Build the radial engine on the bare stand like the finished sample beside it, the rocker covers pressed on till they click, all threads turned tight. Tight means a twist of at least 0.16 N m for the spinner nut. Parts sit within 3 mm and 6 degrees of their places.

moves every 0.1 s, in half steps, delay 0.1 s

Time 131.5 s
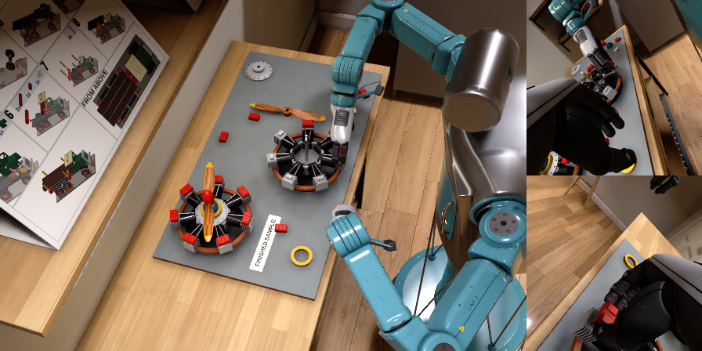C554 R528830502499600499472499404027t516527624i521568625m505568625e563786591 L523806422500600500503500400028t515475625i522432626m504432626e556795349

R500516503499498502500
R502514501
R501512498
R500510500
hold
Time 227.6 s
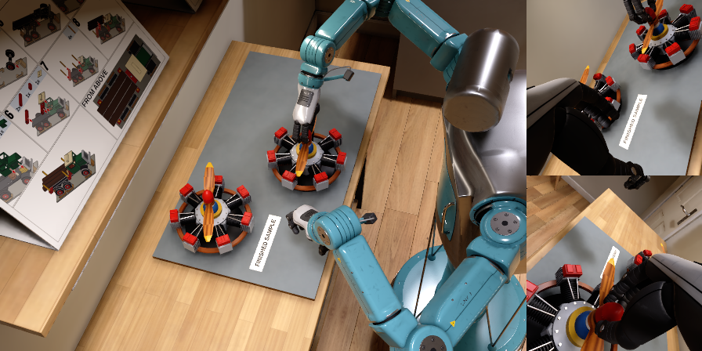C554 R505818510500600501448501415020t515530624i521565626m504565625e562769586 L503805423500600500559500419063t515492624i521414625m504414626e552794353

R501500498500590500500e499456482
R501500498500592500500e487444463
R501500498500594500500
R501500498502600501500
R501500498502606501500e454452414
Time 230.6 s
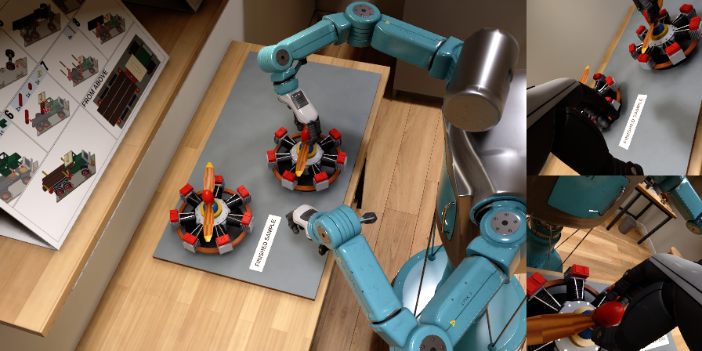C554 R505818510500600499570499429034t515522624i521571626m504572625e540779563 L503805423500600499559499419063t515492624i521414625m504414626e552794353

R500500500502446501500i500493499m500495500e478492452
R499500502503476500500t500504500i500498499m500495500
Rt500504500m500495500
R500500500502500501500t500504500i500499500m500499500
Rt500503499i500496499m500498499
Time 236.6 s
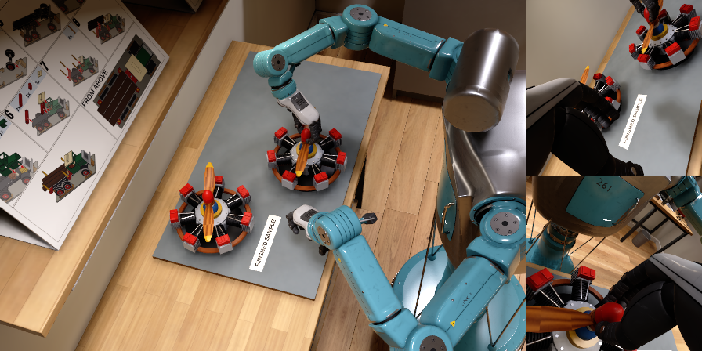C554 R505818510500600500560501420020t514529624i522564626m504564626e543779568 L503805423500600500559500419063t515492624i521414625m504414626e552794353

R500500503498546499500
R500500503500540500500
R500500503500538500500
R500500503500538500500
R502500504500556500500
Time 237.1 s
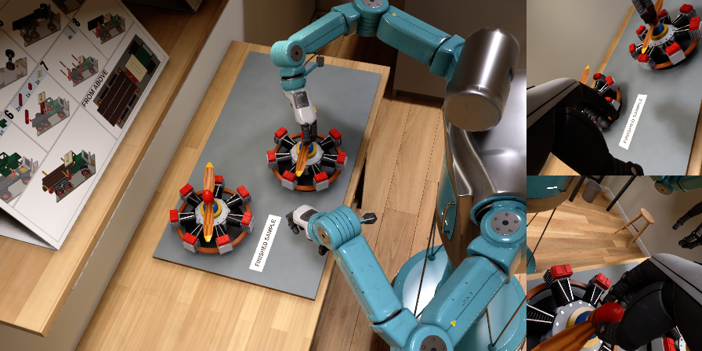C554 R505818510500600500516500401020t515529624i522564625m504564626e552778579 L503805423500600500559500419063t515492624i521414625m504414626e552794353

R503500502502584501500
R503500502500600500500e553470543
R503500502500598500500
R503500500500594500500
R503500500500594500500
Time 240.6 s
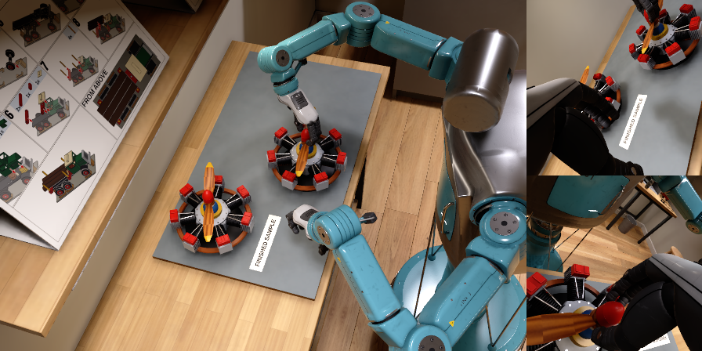C554 R505819510500600499570499429034t515523625i521572626m504572625e540779563 L503805423500600499559499419063t515492624i521414625m504414626e552794353

R500498500502446501500t500506500i500493500m500495500
R500500500t500506500i500493500m500495500
R500500500502494501500t500505500i500493500m500495500
Rt500502499i500496499m500499499
Rt501507497i500494497m500498498
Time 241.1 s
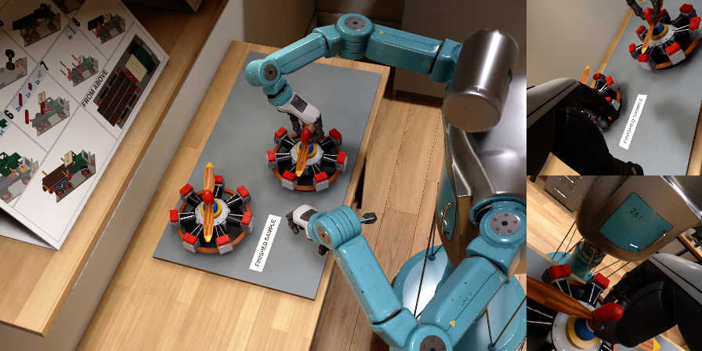C554 R505818510500600499589500455022t515529625i521566627m504566626e537779557 L503805423500600499559499419063t515492624i521414625m504414626e552794353

R499502502500508500500t501513496i500491497m500497498
R499500502500530500500t501514496i499491497m500496499
R499500502500556500500t501512497e521494545
R500500503500582500500
R500500503500602500500t502511497i499490497m501495498
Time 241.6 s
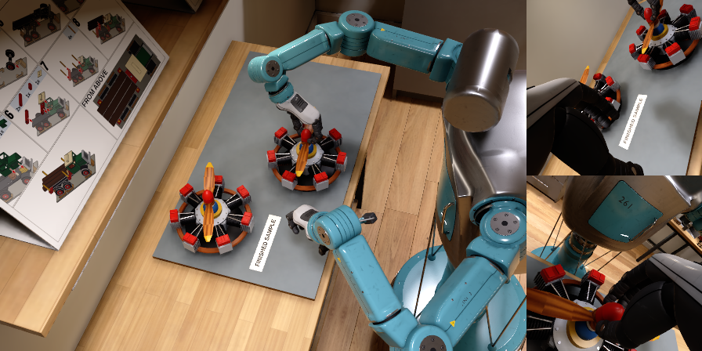C554 R505818510500600500574500432020t515531624i521566626m504566625e542778566 L503805423500600499559500419063t515492624i521414625m504414626e552793353

R502500501500610500500
R502500501500612500500e565484580
R502500501500612500500
R502500501499610502500
R502500501499602502500
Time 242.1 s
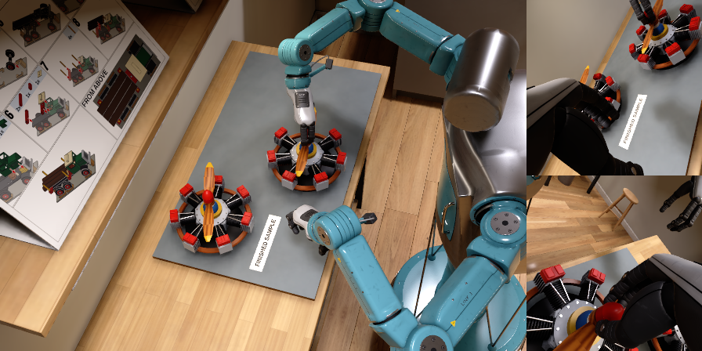C554 R505819510500600501494501400020t515531624i521565626m504566625e555776582 L503805423500600500559500419063t515492624i521414625m504414626e552794353

R502500501497596500500
R503500500498594499500e520462507
R501500498500592500500
R501500498502594501500e484474478
R501500498502602501500
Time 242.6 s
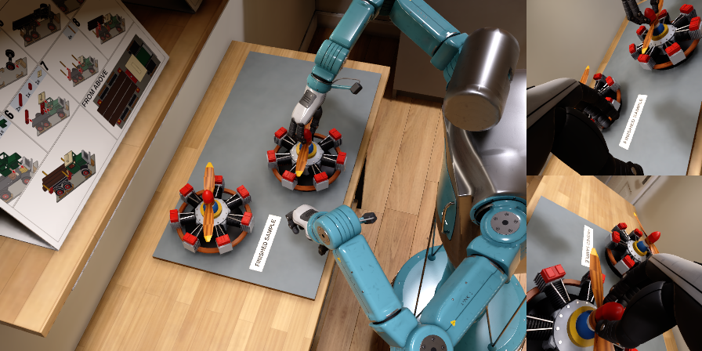C554 R505819509501600500415501447020t515531624i521565626m504566625e561767585 L503805423500600499559500419063t515492624i521414625m504414626e552793353

R501500498500610500500
R500500497500612500500
R500500497502610501500e443462411
R498500499502610501500e449460401
R498500499503606500500
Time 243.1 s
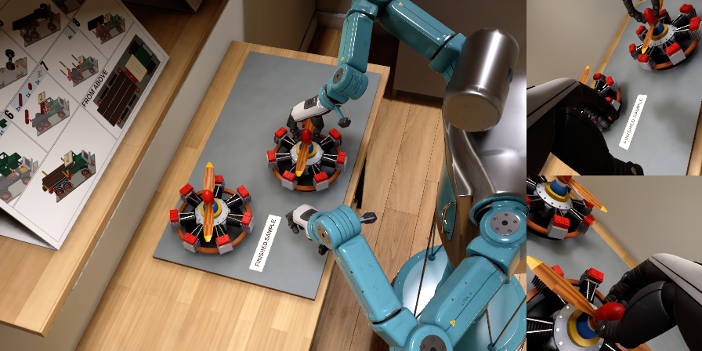C554 R505819509500600499408501540020t515531624i521565626m504566625e548759566 L503805423500600499559499419063t515492624i521414625m504414626e552794353

R499500502503590500500e467480419
R500500500502554501500t501507498i500494498m500497499e489472447
R501498498502498501500t500501500i500499500m500499500
R503500500500448500500t500499500i500501500m500501500
R503500500500414500500t500498500i500501500m500502500e534506572
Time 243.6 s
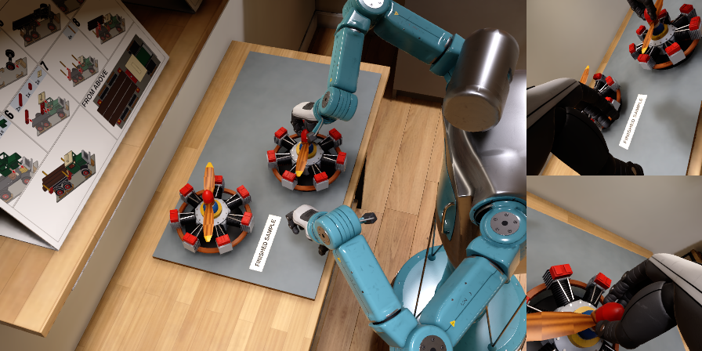C554 R505819509500600500432500574021t515530624i521566626m504566625e546755559 L503805423500600499559499419063t515492624i521414625m504414626e552794353

R504500501500396500500t500498500i500502500m500502500
R504500501500390500500t500498500i500503500m500503500e551528592
R503500502500392500500t500494500i500506500m500505500
R502500504500394500500
R501500506500396500500i500502500m500502500e547536561
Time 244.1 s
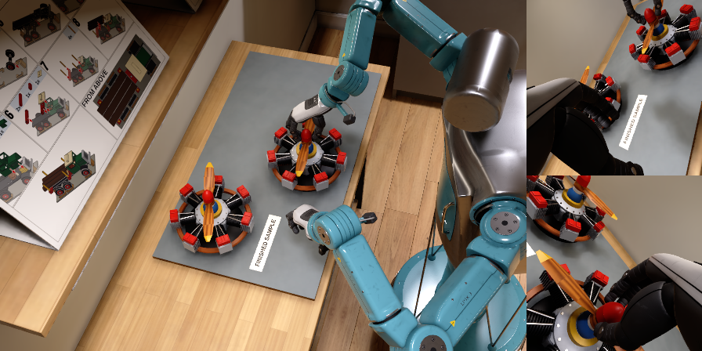C554 R505819509500600500400500499029t515527624i521570626m504570625e556760577 L503805423500600500559500419063t515492624i521414625m504414626e552794353

R499500504498404499500t500498500
R499500504498410499500
R498500503500410500500
R498500503499408502500e480560500
R498500503500406500500
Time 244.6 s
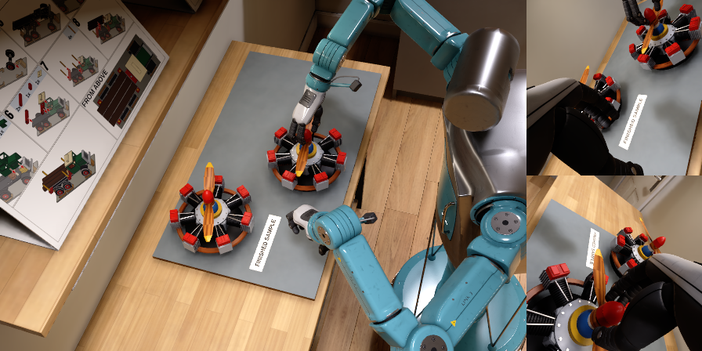C554 R506819510501600501436501423035t515522624i521572626m504572625e562769587 L503805423500600499559500419063t515492624i521414625m504414626e552793353

R498502503500398500500
R497498500500392500500
R497500500500388500500
R497502500499388502500
R498502499500390500500e439494411
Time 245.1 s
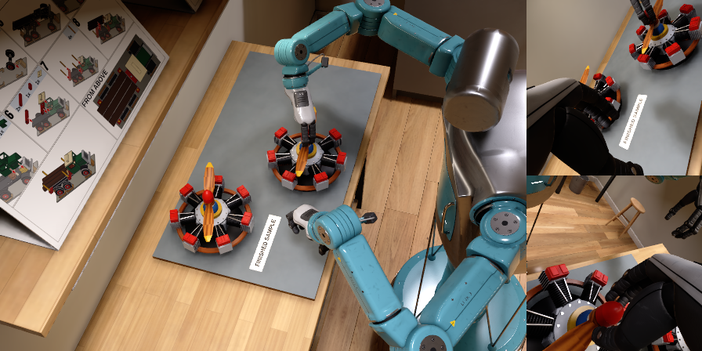C554 R505818510500600500532500405035t515522624i521572626m504572625e546781573 L503805423500600499559499419063t515492624i521414625m504414626e552794353

R498500499502396501500t500504500i500494500m500496500
R500498497503412502500t500505500m500495500
R500502500502436501500i500494500m500495500
R500500500502468501500t500504500i500494500m500495500
Rt500504500i500494500m500495500
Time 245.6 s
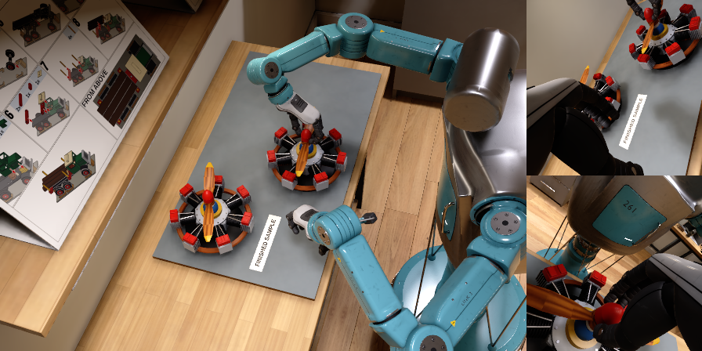C554 R505819510500600499587499451026t515526624i521566626m504568625e538780558 L503805423500600499559499419063t515492624i521414625m504414626e552793353

Rt500504500i500499499m500495500
Rt500501500i500497499m500499500
Rt501505498i499494498m500499499
Rt501510497i499490498m500497498
R499500502500510500500
R499500502500534500500e512494528
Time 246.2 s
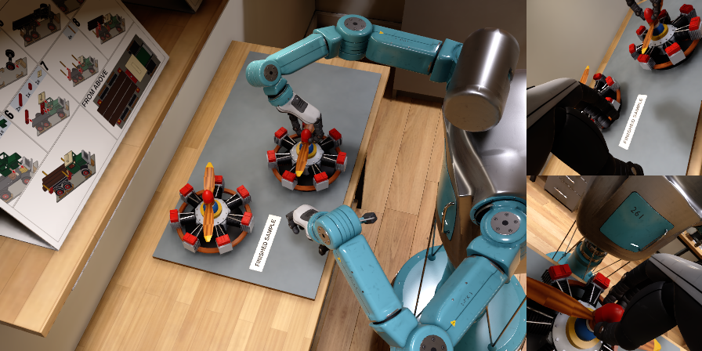C554 R505819510500600500589500454020t515529624i521564626m504564625e538780557 L503805423500600499559500419063t515492624i521414625m504414626e552794353

R499500502500562500500t501510498i499491497
R498500503502588501500t501511497i499490497m500496499
R499502502500604500500t501511497e555500590
R499502502500610500500i499489496m501495498
R499500502500612500500
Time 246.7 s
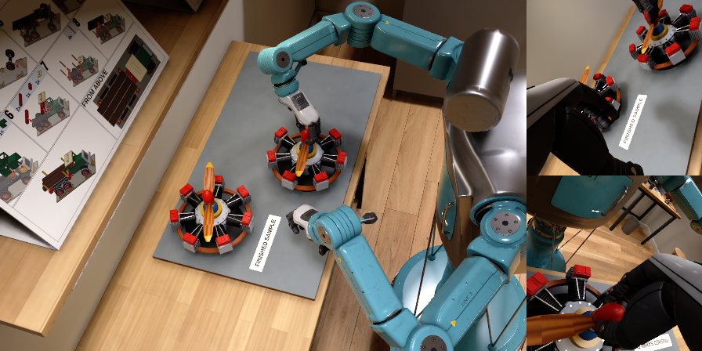C554 R505819510500600501549501413019t515530624i521564626m504565625e545779571 L503805423500600500559500419063t515492624i521414625m504414626e552794353

R499500502499612502500e570480571
R500500503499610502500
R502500501497602500500
R500500500497596500500
R500500500499594502500e518462506
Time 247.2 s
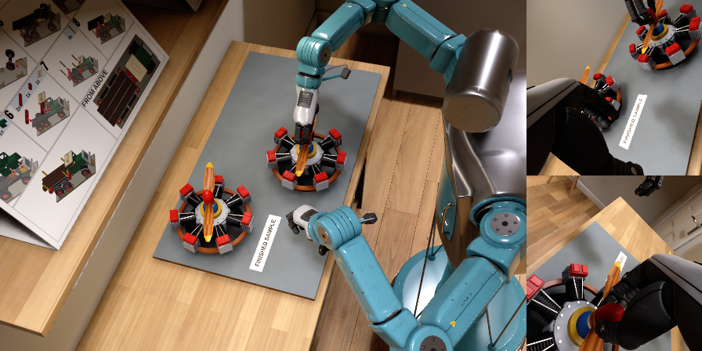C554 R505819509500600501448501414019t515530624i521564625m504565625e561773587 L503805423500600500559500419063t515492624i521414625m504414626e552794353

R502500501500594500500
R502500501500598500500
R500502500500604500500
R500500500500610500500
R500500500500612500500
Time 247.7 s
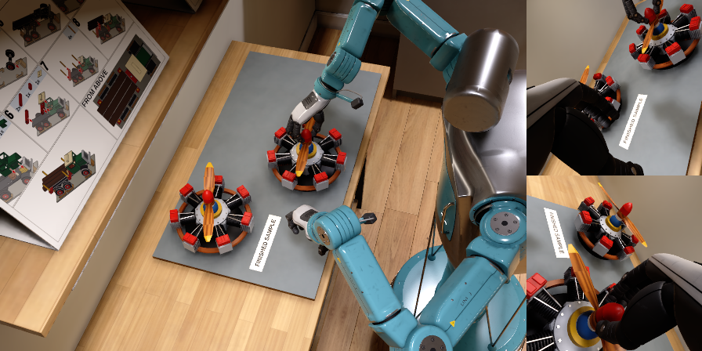C554 R505819509501600500401501485019t515530624i521564625m504565625e556764579 L503805423500600499559499419063t515492624i521414625m504414626e552794353

R500500500502612501500
R500500500502612501500e445476403
R500500500503602500500e457476409
R499500502503584500500e475468419
Rt501505499i500494499m500497499e495464452
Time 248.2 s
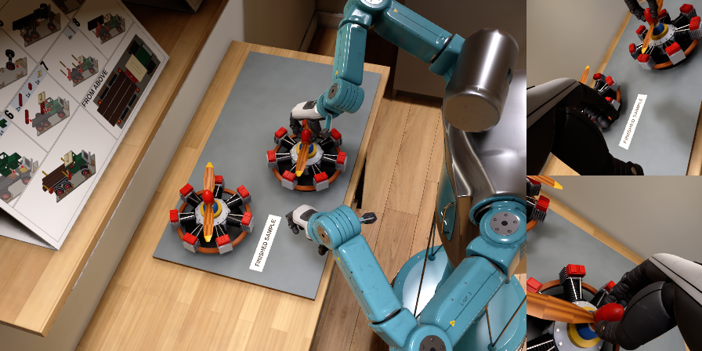C554 R504819509500600499425501566019t515530624i521564625m505565625e545759561 L503805423500600499559499419063t515492624i521414625m504414626e552794353

R504500501502490501500t500501500i500501500m500501500
R506500499500440500500t500499500
R506500499498408499500t500499500i500502500m500502500e536508573
R504500501500394500500t499498500i500501500m500502500
R506500502500390500500t499497500i500502500m500503500
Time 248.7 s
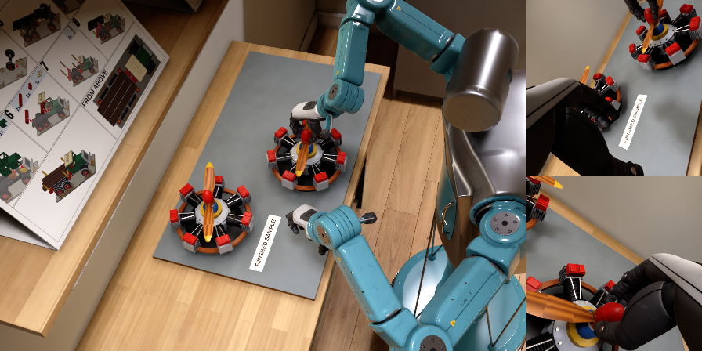C554 R505819509501600500410501544024t515528624i521567626m504567625e551756569 L503805423500600499559500419063t515492624i521414625m504414626e552794353

R503500502500390500500t500494500i500505499m500506500e555538590
R502500504500392500500i500505499m500506500
R502500504498398499500m500502500
R499500504497406500500i500501500
R498500503499410502500
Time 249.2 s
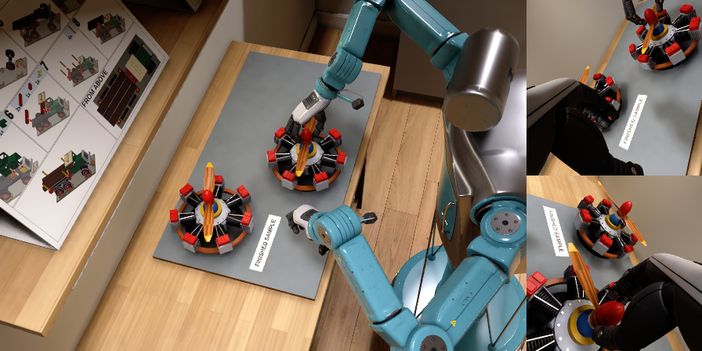C554 R506819509501600501409501459035t515523624i521572625m504574625e561764584 L503805423500600500559500419063t515492624i521414625m504414626e552794353

R498500503500412500500
R498500503500412500500e480552497
R498500503500406500500
R498502503500398500500
R497500500500392500500
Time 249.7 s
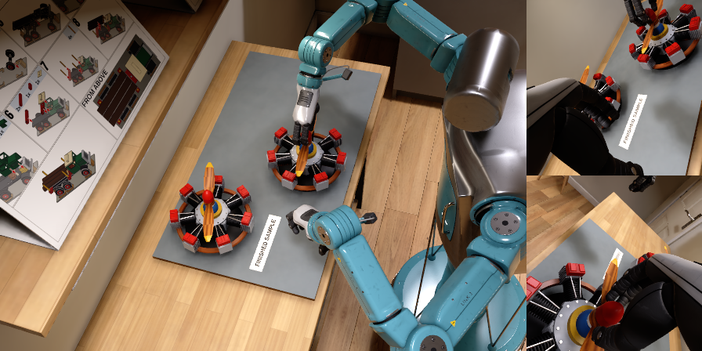C554 R505819510500600500467501406035t515522624i521572625m504572625e559776586 L503805423500600499559499419063t515492624i521414625m504414626e552794353

R497502500500390500500
R497500500500388500500
R498500499502388501500e441496412
R500500497502398501500t500504500i500496500m500495500
R500500497502414501500e462486423
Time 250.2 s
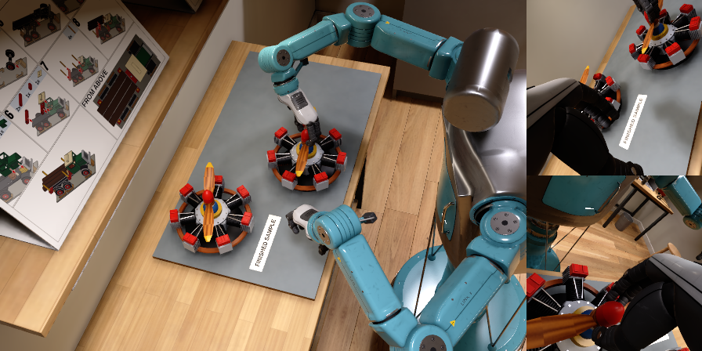C554 R505819510500600499568500426035t515522624i521572625m504572625e540780564 L503805423500600499559499419063t515492624i521414625m504414626e552794353

R500500500502440501500i500496500m500495500
R500498500502470501500t500503500i500496500m500495500
Rt500503500i500496500m500495500
Ri500496500m500495500
Rt500503500i500501500m499500500
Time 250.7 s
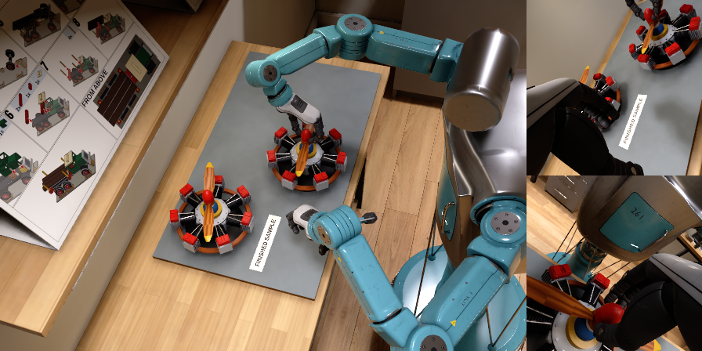C554 R505819510500600499589499455023t515527624i521566625m504565626e537779556 L503805423500600499559499419063t515492624i521414625m504414626e552793353

R499502502502504501500i500498499m500499499
R499502502502524501500t501507498i500495498m500497498
R500502503500552500500t501511497i499491498m500495498
R500500503500580500500e535500570
R500500503500596500500m500495498
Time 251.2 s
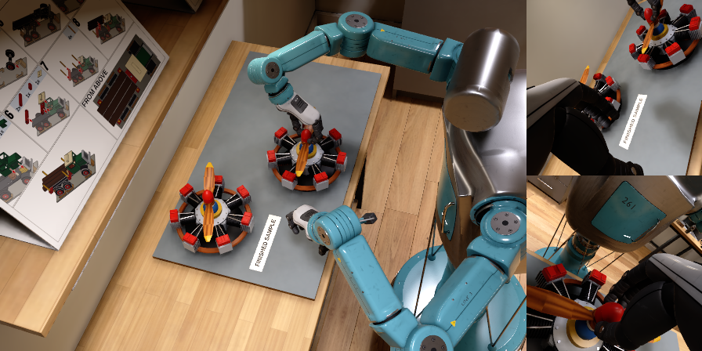C554 R505819510500600500576500434020t515529624i521565625m504565625e541779565 L503805423500600500559500419063t515492624i521414625m504414626e552793353

R500500503500582500500
R500500503497556500500
R500500503497542500500e525492533
R500500503500538500500
R500500503500538500500
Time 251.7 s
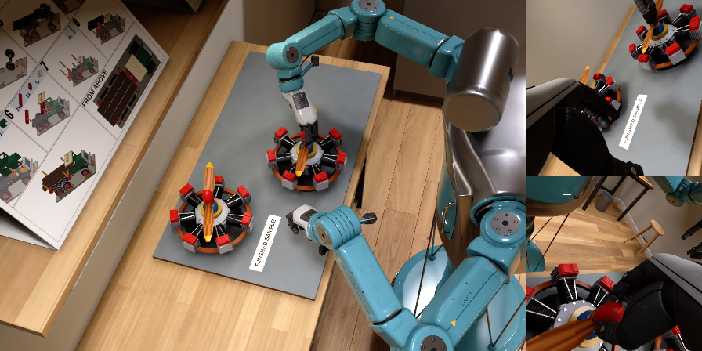C554 R505819510500600500527500404020t514530624i521565625m504565625e550778577 L503805423500600500559500419063t515492624i521414625m504414626e552793353

R500500503500540500500
R502500501500564500500
R502500501502590501500
R502500501500600500500e549468538
R503500500500596500500
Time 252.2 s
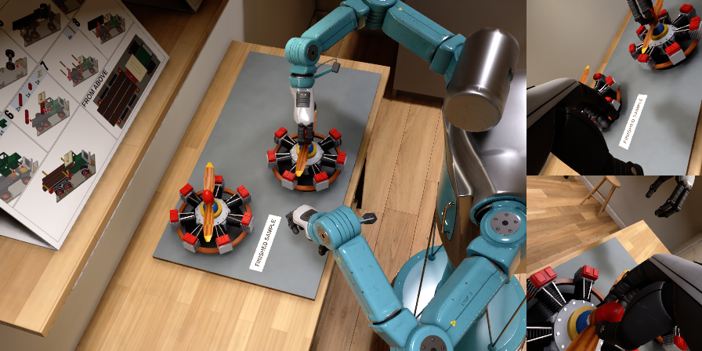C554 R505819510500600501470501405020t514530624i521566625m504565625e559775586 L503805423500600500559500419063t515492624i521414625m504414626e552794353

R503500500499594502500
R503500500499594502500
R501500498500594500500
R501502498500600500500
R501502498500608500500
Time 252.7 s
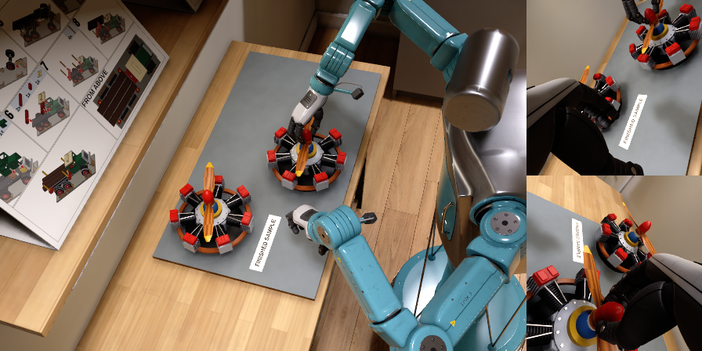C554 R505819509501600500409501459020t515530624i521566625m504565625e559767584 L503805423500600499559499419063t515492624i521414625m504414626e552794353

R500500497500612500500
R500500497502612501500e442460410
R500500497502612501500
R498500499502608501500
R498500499503592500500e467474416
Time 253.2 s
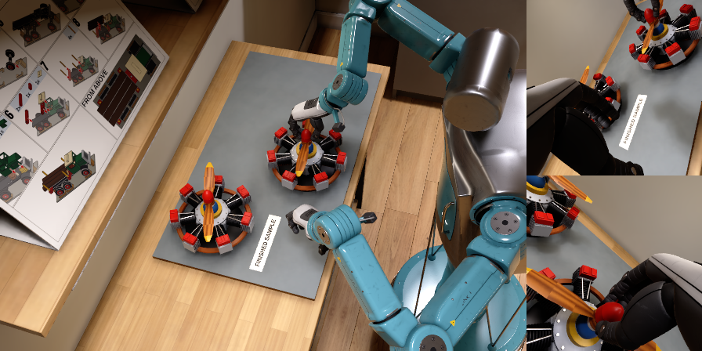C554 R505819509500600499411501546020t515530624i521565625m504565625e548760567 L503805423500600499559499419063t515492624i521414625m504414626e552793353

R498500499503564500500t502507498i500494498m501496499e487462433
R500500500500510500500t500502500i500498500m500499500
R503500500500458500500t500499500i500501500m500501500e520486530
R503500500500418500500t500499500i500502500m500502500
R504500498500398500500t500498500i500502500m500503500
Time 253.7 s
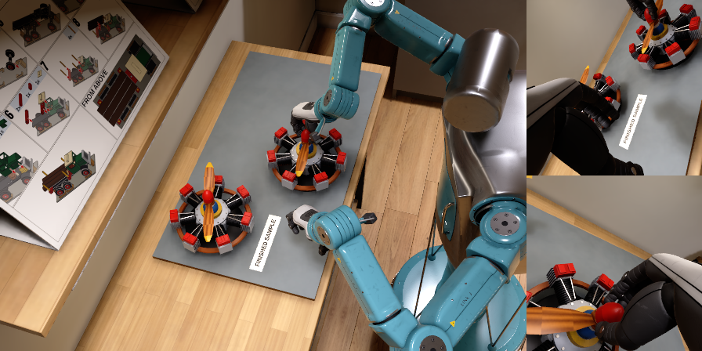C554 R505819509500600500425500566023t515528624i521567626m504565625e548754562 L503805423500600499559500419063t515492624i521414625m504414626e552794353

R504500501500390500500t500498500i500502500m500503500e552526598
R503500502500390500500t500495500i500504500m500504500
R503500502500392500500m500504500
R502500504500396500500t501496500
R499500504498404499500e534534545
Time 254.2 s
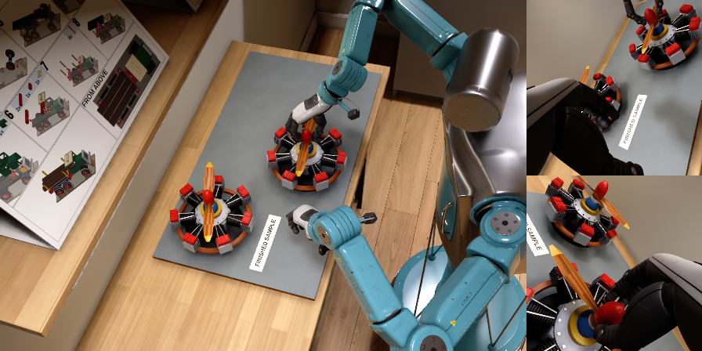C554 R506819509500600501403501474032t514524624i521571625m504571625e560764583 L503805423500600500559500419063t515492624i521414625m504414626e552794353

R499500504498408499500
R498500503499410502500
R498500503499412502500e485556504
R498500503500410500500
R498502503501402498500
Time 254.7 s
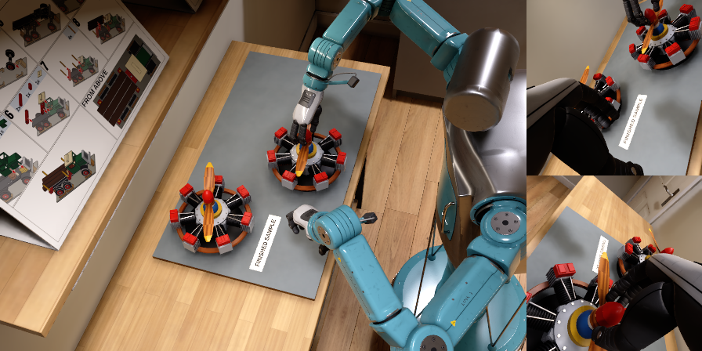C554 R505819510500600500453500412034t515522624i521572625m504572625e560775586 L503805423500600499559499419063t515492624i521414625m504414626e552794353

R497500500500394500500
R497500500500390500500
R497500500499390502500
R497502500499390502500e437504414
R498502499502392501500t500502500i500497500m501497500
